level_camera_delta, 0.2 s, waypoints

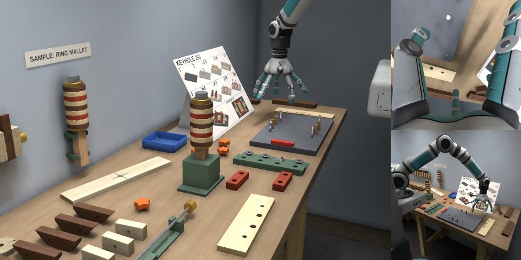R 314 376 1517, 0 100 -1, -47 1 88, 154, tips 0 -83 147, 113 -36 129, 50 70 147, -51 69 147, -112 -36 129. Base. Camera 1309, 0 32 95, 100 1 0

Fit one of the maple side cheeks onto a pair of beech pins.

R491500466500496500483t500509499i499500500m494492499r506492499l500500500 B500500500
